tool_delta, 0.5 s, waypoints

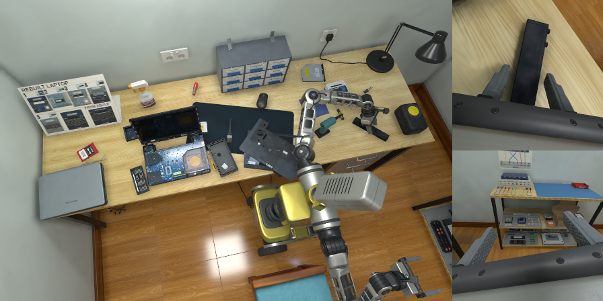R 779 1209 -47, 98 16 15, 19 -28 -94, 110. L 835 1481 705, 49 81 -33, -56 0 -83, 57. Base. Camera 1511, 1 93 36, 100 -1 0

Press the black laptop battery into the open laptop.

R499501500 L512500484499500501443 B500500500
